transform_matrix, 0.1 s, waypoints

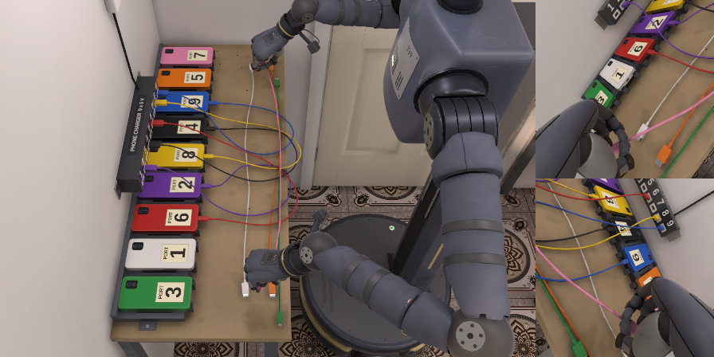R 400 -352 84, 10 -23 -97, 90 43 -1, 0, tips 17 41 107, 19 53 108, 7 46 63, -10 43 56, -22 42 51. L 399 316 83, 4 9 -99, -95 32 -1, 0, tips 18 -41 107, 19 -53 108, 7 -46 62, -10 -43 55, -22 -42 50. Base. Camera 393 793 1144, 0 -58 -82, -100 0 0
right matrix: -0.422 0.901 0.099 0.400 0.871 0.433 -0.230 -0.352 -0.251 -0.011 -0.968 0.084; gripper: 0.000; thumb: 0.017 0.041 0.107; index: 0.019 0.053 0.108; middle: 0.007 0.046 0.063; ring: -0.010 0.043 0.056; little: -0.022 0.042 0.051
left matrix: -0.314 -0.948 0.043 0.399 -0.944 0.317 0.092 0.316 -0.101 -0.011 -0.995 0.083; gripper: 0.000; thumb: 0.018 -0.041 0.107; index: 0.019 -0.053 0.108; middle: 0.007 -0.046 0.062; ring: -0.010 -0.043 0.055; little: -0.022 -0.042 0.050
base: 0.000 0.000 0.000

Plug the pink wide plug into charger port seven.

right matrix: -0.755 0.628 0.190 0.454 0.608 0.778 -0.156 -0.297 -0.245 -0.002 -0.969 0.103; thumb: 0.021 0.061 0.092; index: 0.023 0.036 0.095; middle: 0.007 0.046 0.062; ring: -0.011 0.043 0.055
left matrix: -0.692 -0.718 0.077 0.453 -0.715 0.696 0.066 0.271 -0.101 -0.009 -0.995 0.103; thumb: 0.019 -0.052 0.100; index: 0.021 -0.043 0.102; middle: 0.007 -0.046 0.061; ring: -0.010 -0.042 0.056; little: -0.021 -0.042 0.050
